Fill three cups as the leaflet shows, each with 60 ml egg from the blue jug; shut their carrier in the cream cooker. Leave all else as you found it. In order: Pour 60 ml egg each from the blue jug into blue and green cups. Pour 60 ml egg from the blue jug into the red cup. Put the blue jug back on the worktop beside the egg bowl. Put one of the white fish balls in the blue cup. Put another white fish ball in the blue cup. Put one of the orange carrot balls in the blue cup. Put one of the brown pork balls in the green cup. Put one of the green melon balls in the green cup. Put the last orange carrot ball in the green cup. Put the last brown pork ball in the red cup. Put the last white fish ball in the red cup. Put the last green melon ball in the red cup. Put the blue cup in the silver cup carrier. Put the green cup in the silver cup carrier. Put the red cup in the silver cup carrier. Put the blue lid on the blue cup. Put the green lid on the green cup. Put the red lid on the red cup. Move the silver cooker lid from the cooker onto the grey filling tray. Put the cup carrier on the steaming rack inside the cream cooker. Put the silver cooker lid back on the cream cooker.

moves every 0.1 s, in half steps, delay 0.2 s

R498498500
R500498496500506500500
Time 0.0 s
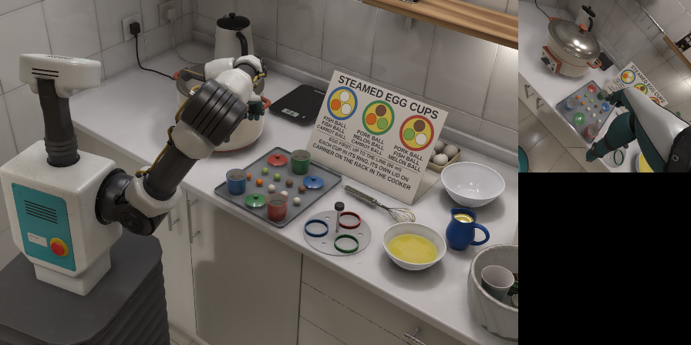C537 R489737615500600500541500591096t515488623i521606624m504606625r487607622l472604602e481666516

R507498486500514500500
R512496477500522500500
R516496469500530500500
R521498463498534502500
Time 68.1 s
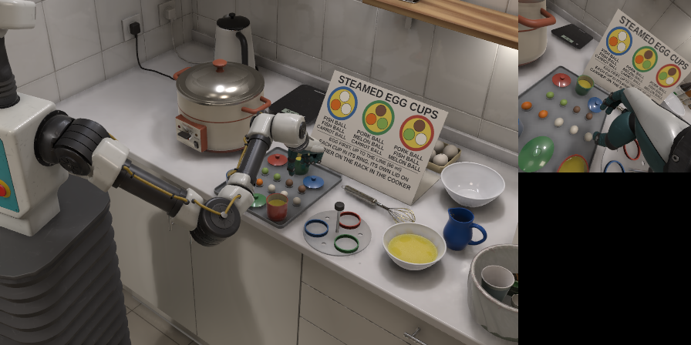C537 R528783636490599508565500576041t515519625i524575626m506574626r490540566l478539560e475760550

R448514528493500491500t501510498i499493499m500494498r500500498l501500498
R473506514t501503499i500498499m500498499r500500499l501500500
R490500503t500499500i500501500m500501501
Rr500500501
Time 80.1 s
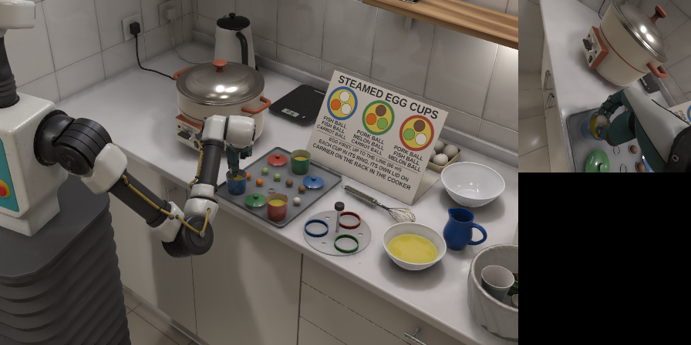C537 R486793647500600500492500600020t514529624i524564625m506564625r490543556l478542551e460777557

Rm500501500r500499503
R500488504500498500500r500500502l500500502
R503472510500494500500r500500502l500500502
R514468523500488500500r500500502
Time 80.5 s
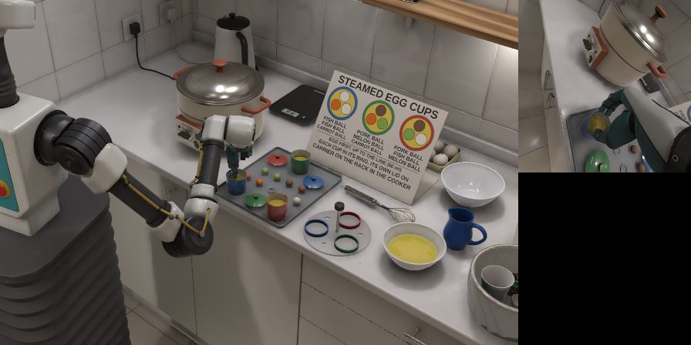C537 R486793647500600500492500600032t515524624i524570625m506571625r490541561l479539555e460777557

R527480538500478500500r500500502
R533496548500472500500r500500502l500500502
R533506550500472500500r500500502
R525516540502478500500r500500502
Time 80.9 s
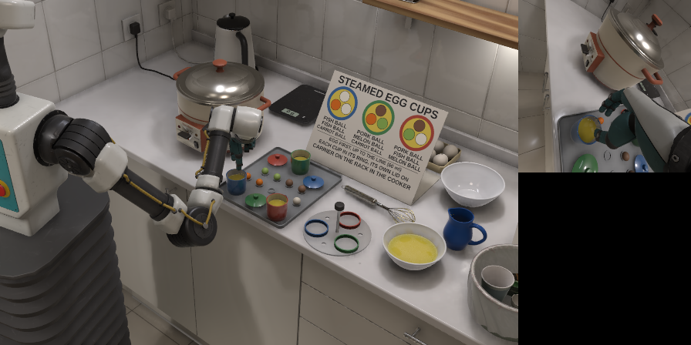C537 R489789652500600500483500598032t515523624i524570625m506571625r490541563l478539557e462775566

R512528523502486500500l501500501
R502526506
R498510498
R498500498
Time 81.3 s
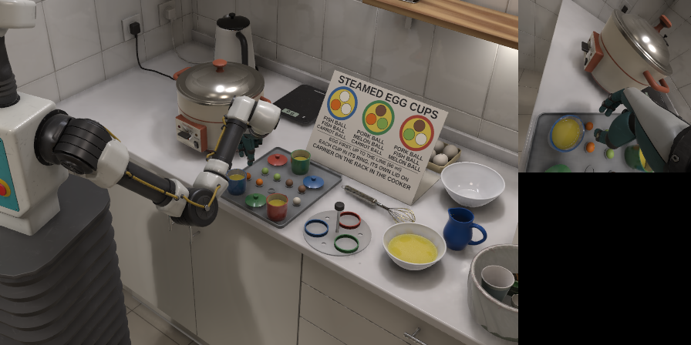C537 R495793661499600500467500594032t515523624i524570625m506571625r490541565l478539559e461772579

hold
hold
R496512500
R496528500500500498500
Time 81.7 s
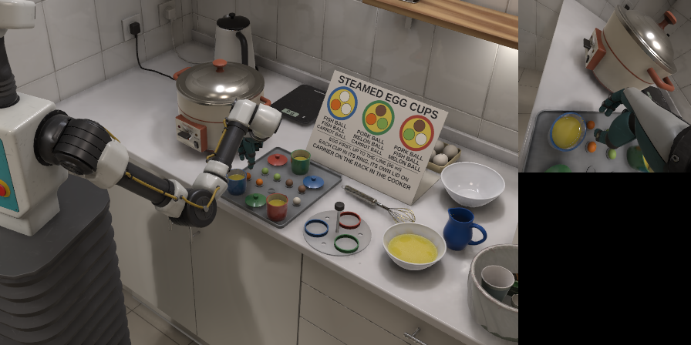C537 R495795660499600500466499594032t515523624i524570625m506571625r490541566l479539559e461773579

R496542498
R498546498498500498500
R498540498
R496528500
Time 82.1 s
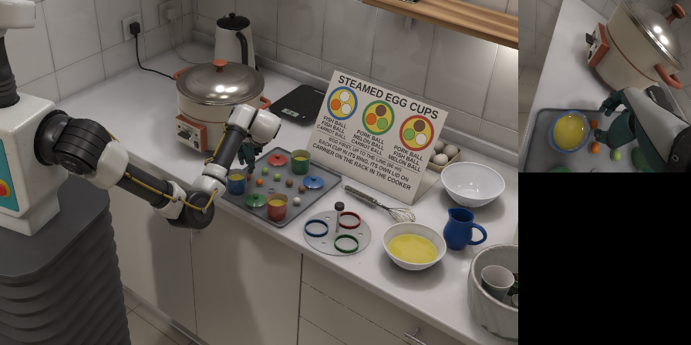C537 R495801661500600500466500594032t515523624i524570625m506571625r490541566l479539559e459774579

R496514500
hold
hold
Rt500505500i500494500m500495500
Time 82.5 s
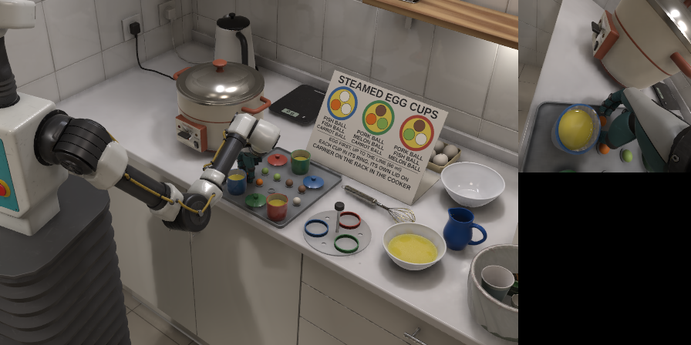C537 R495808660500600499466501594032t515523624i524570625m506571625r490541566l479539559e457776579

Rt500501500i500499500m500499500
Rt500507499i499497499m500497499r500500499l500500499
R498496498t501513497i499494498m500495498r500500497l500500497
Rt500503500i500496500m500496500r500499501l500500501
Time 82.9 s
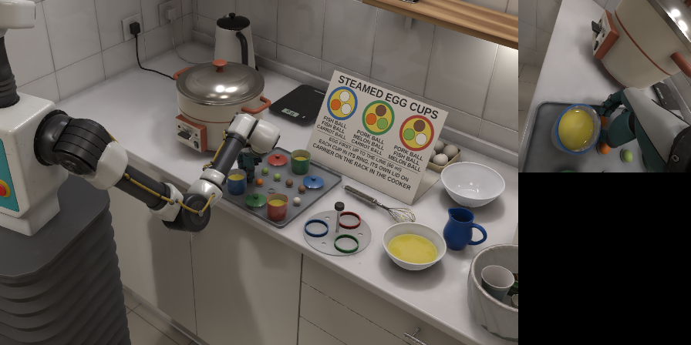C537 R495808661501600499466501594026t515526624i524567625m506568625r490541566l479539559e457776579

Rt500500501l500500501
Rt500494502i500504501m500498502r500500502
Rm500497501
Rt500501500i500499500m500501500
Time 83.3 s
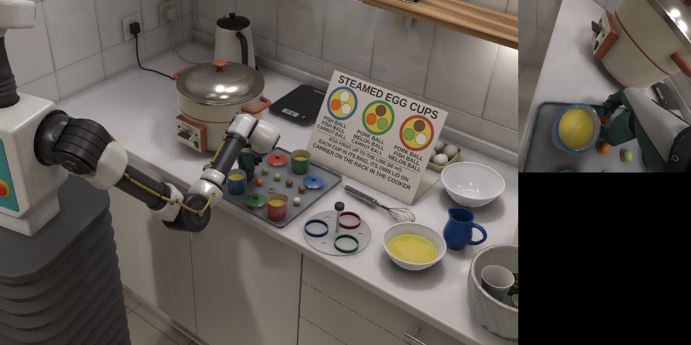C537 R495808660500600500466501594018t515531624i524564625m506564624r490540566l479539559e457776579

Rt500509498i500494499m500498498r500500499l500500499
Rt500506500i500496500m500497500r499500500l500500501
Rt500500501i500496500r500500501l500500501
Rt500504499i500498500m500499500r500500499l501500500
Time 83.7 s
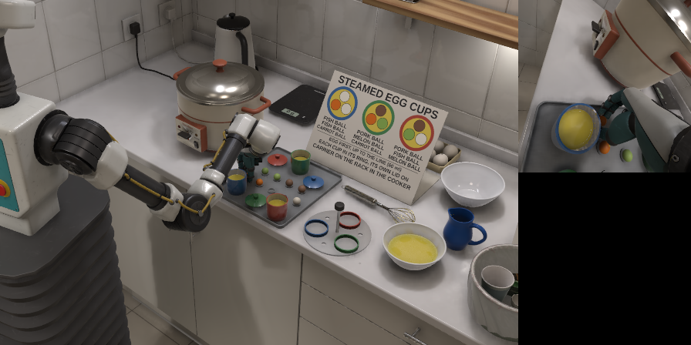C537 R495808660501600499466501594017t515531624i524564625m506563625r490540566l478539559e457776579

Rt501511496i499497499m500497498r500500497l501500497
R498494500m500498498
R498476500t501508497m500497498r500500497l501500497
R496452500t501508497i499495498m499495497r500500497l501501497
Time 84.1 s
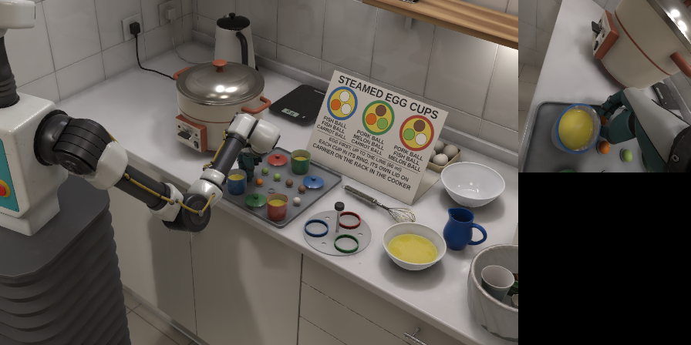C537 R495808660501600500466501594014t515533624i524563625m506562625r490540565l479539559e457776579

R496428498i499494498
R495416492500502500500t501511497i499493498m500494498r500500497l500500498
R484426469500508500500l500500498
R474446446500512500500r500501497l500500498
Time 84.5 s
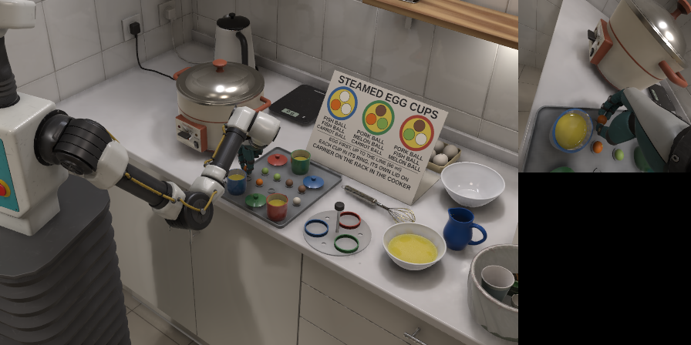C537 R495799660501600500466501594014t515534623i523563625m506561624r490540561l479540555e459774579

R466478436500514502500t501513496l500501498
R468500438502516502500t501514496i499493498m499494498r500501498
R477520458t501515495m499493497r500501499l500501499
R485528481500504502500i499492497r500501499l500501499
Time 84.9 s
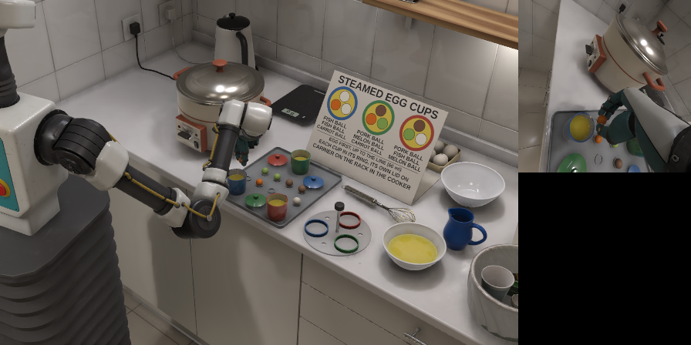C537 R491788651501600500474500597013t515534624i523562625m506561624r490541558l479540552e464773565

R494520496
hold
Ri499492498r499501499
hold
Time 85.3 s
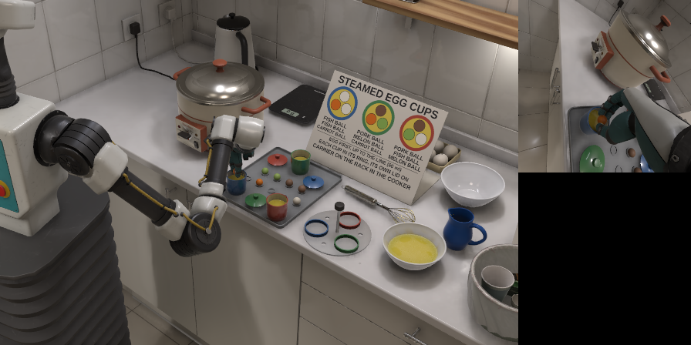C537 R488793645500600500479500598013t515534624i523562625m506561624r490542557l478541551e464773554

Rt500511496i499494498m500495498
Rt500504499i500498499m500498499r501500500
Rt500499500i500501500m500501500
Rt500497500i500503500m500503500
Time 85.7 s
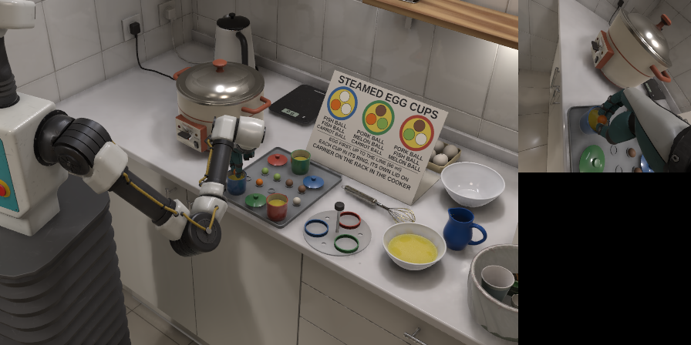C537 R488793645500600500479500598013t515534624i523562625m506561624r490542556l478542551e465773554

Rt500495500i500505500m500505500
Rt500491500i500508500m500508500r500499504l500499504
Rt500493500i500504500m500506500r499499503l500499503
Rr499499507l501498506
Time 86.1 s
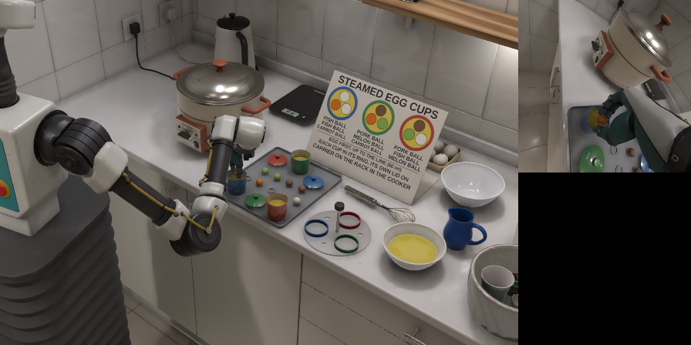C537 R488793645500600500479500598020t515531624i524566625m506565625r491542556l478542551e465773554

R498494502l500500503
R508480503500502500500m501500501l500500503
R526468506500504500500r500500502l500499502
R557474510500506498500r500500502l501499502
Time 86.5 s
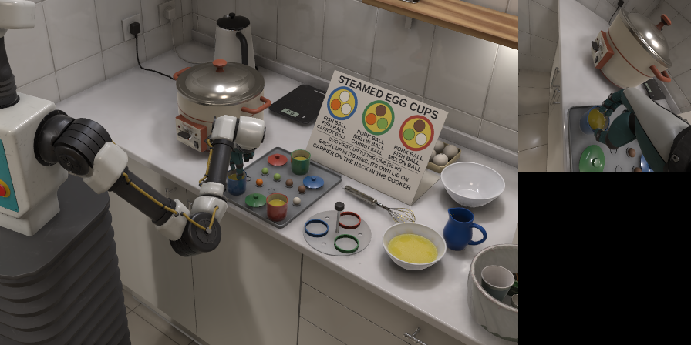C537 R488793645500600500479500598031t515524624i524570625m506570625r490541563l479540557e465773554

R585486516500508498500
R603494519500510500500
R607498521500512500500l500500501
R599502519500512498500
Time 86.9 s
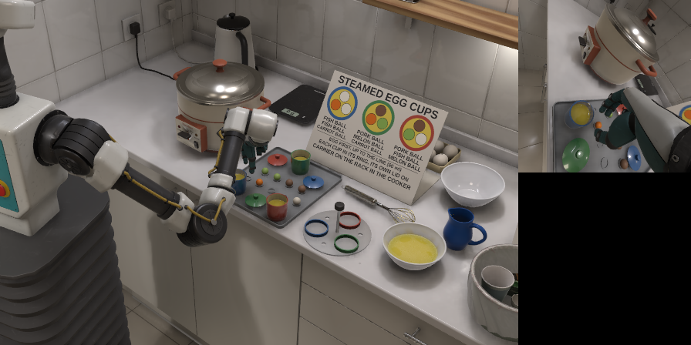C537 R500789647500600500483500598032t515524624i524570625m507570626r490541565l479539559e469769560

R589506516500510498500
R559520510
R528530504
R506524500500502496500
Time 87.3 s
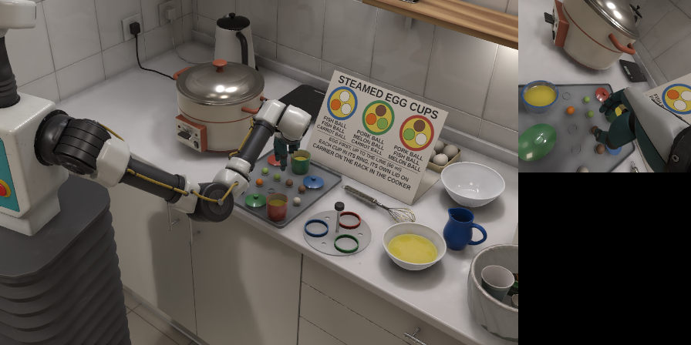C537 R522790651499600500491500600032t515524624i524570625m507570626r490541566l479539560e472762574

hold
hold
hold
R498512498
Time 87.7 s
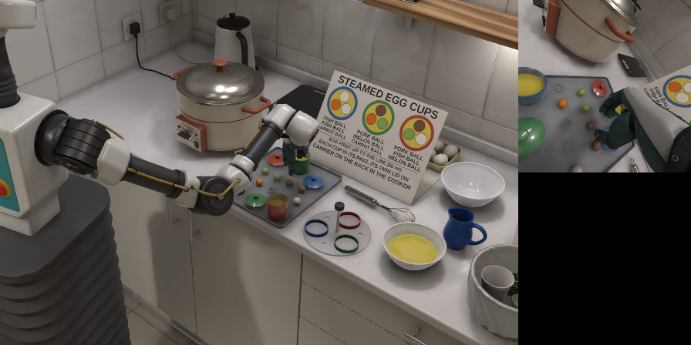C537 R526795652500600500492500600032t515524624i524570625m507570626r490541566l479539560e471762577

R498528498
R496542498
R496546498500500500500
R496540498
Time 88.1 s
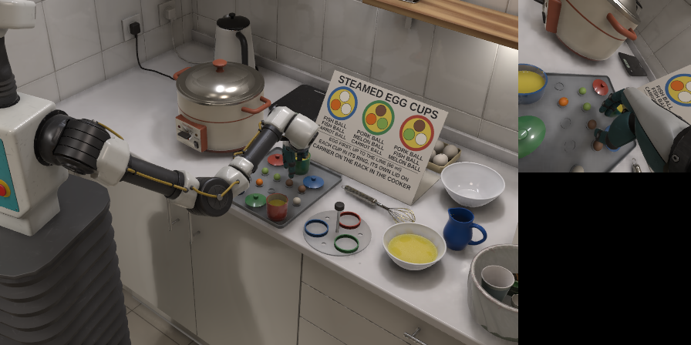C537 R526798652500600500492500600032t515524624i524570625m507570626r490541566l479539560e471763577

R496528500500500500500
R496512500
R498500500
hold
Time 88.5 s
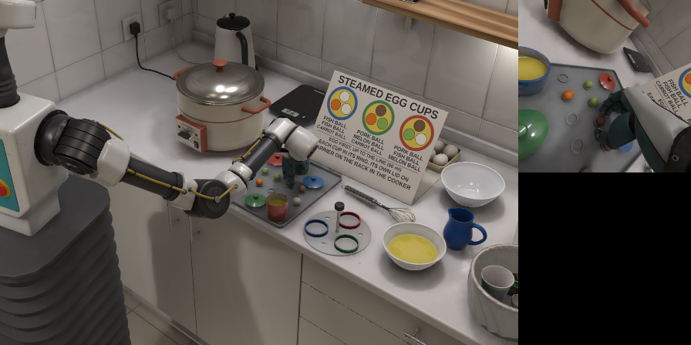C537 R526807652500600500492500600032t515524624i524570625m507570626r490541566l479539560e469765578

hold
hold
hold
R496494498
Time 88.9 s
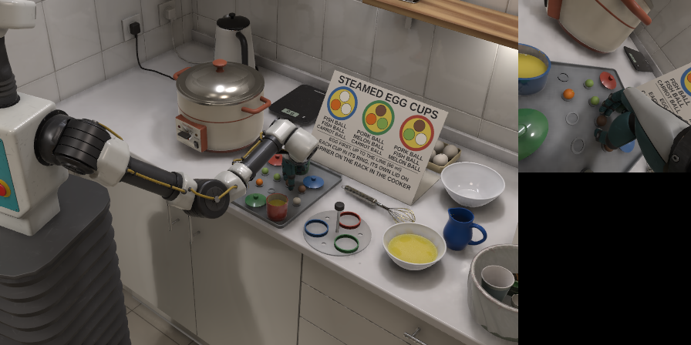C537 R526808652500600500492500600032t515524624i524570625m507570626r490541566l479539560e469765578

hold
hold
hold
Rt500510501i500490501m500494500
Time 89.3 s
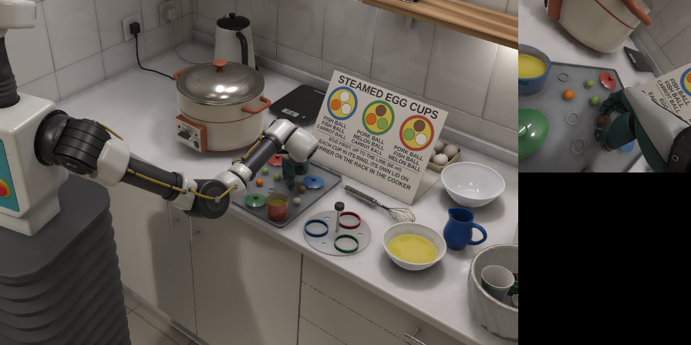C537 R526808652500600500492500600032t515524624i524570625m507570626r490541566l479539560e469765578

hold
Rt500504500i500494500m500494500
Ri500498499m500494499
Rt501507498i499494498m500497499l500500499
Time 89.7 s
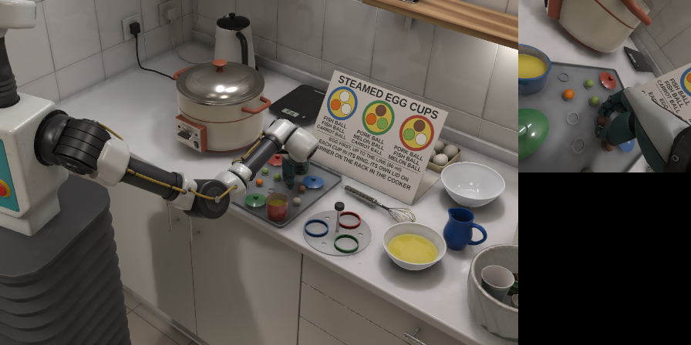C537 R526808652500600500492500600019t515530625i524563626m507566626r490541566l479539560e469765578

Rt502515496i499492498m499496498r500500497l501500497
hold
Rr500500497l501501497
R496482498i499492498r500500497l501500497
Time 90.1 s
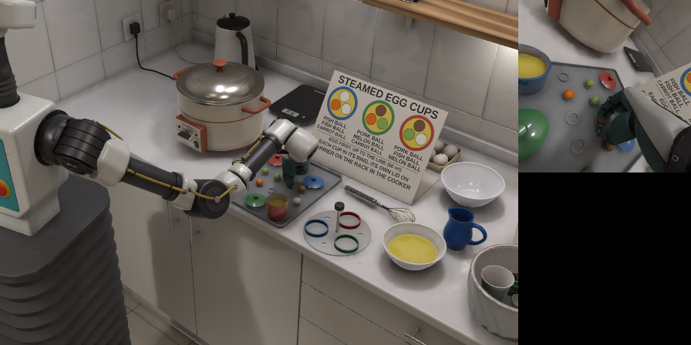C537 R526808652500600500492500600015t515531624i524561626m506562625r490541565l479539559e469765578

R496460498t501511497l500500498
R498436502r500500497l500500498
R500414506500504500500
R507418521500512500500t502510497r500501497l500501498
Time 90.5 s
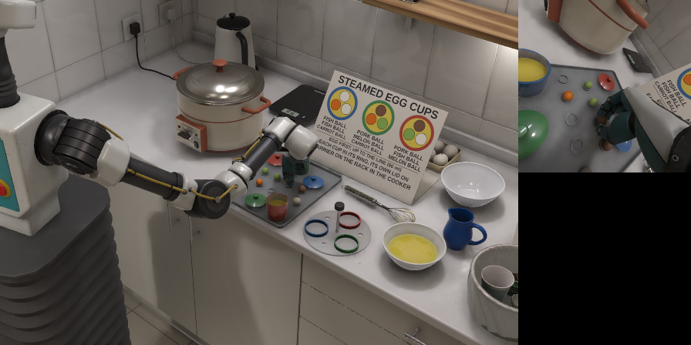C537 R526804652500600500492500600014t515532624i525561626m506562625r490541561l479539555e470764577

R517442539500520500500i498493498m500497499l500501498
R524468556500528502500t502509498m500498499r500501498
R528486562500534500500r500501498l500501499
R526496562500534498500t501511497i498492497m500497498l500501499
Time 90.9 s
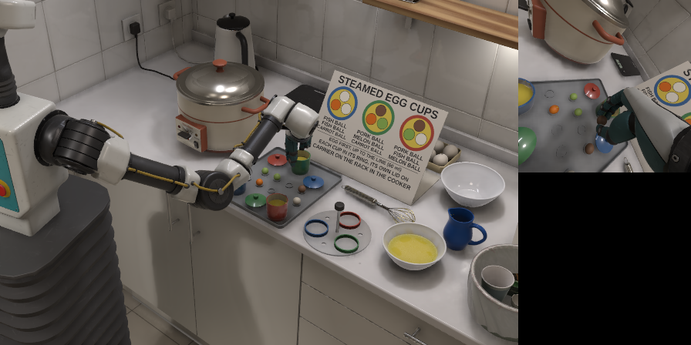C537 R528789656500600500500500600014t515532624i525561626m506562625r490541558l478540552e471759583

R524502556500532498500r499501499
R517512541500524498500
R508526523500514498500t503513496i499491497m500496499
R501528508t503515496
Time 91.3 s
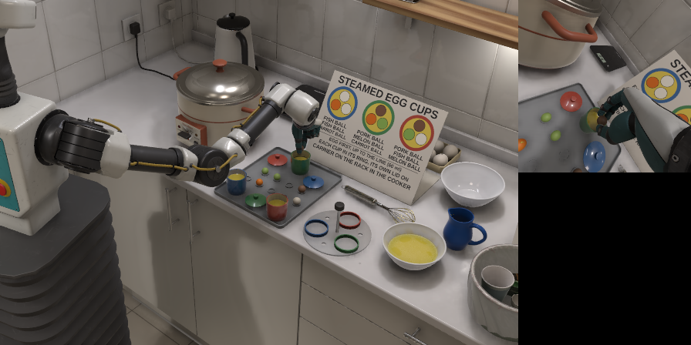C537 R534789669499600500524500597014t514532624i524561626m506562624r490542556l478541551e468752598

Rt503513496
Rt502510497i498493498m500498499
Rt502509498
R494498498t502508498
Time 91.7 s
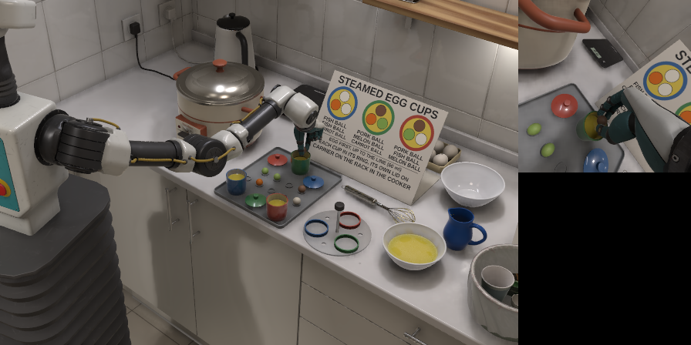C537 R536793673499600500530500595014t514533624i525561626m506562625r489542556l478542551e467750602

hold
hold
hold
Rt501506498i499495498m500499499
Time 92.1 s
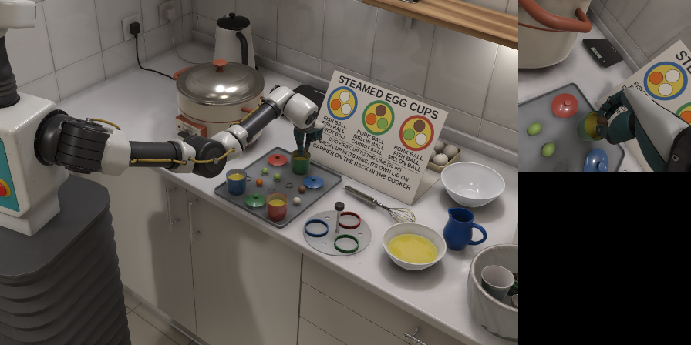C537 R536794673500600500530500595014t514532624i524561626m506562624r489542556l478542551e467750602

Rt500502500i500498500m500499500
Rt500499500i500501500m500501500
Rt500497500i500503500m500503500
Rt500495500i500505500m500505500
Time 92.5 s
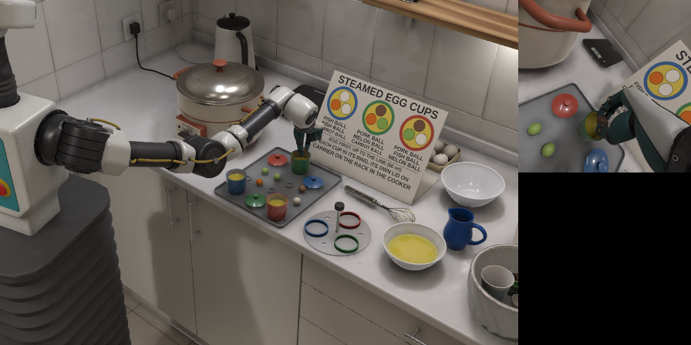C537 R536794673500600500530500595015t514531624i524561626m506562624r489542556l478542551e467750602

Rt501492500i500510500m500509501r500500503l501499504
Rt501494500i500507500m500505501r500499504l500499503
Ri499503499r501498507l501498506
Rl500500503
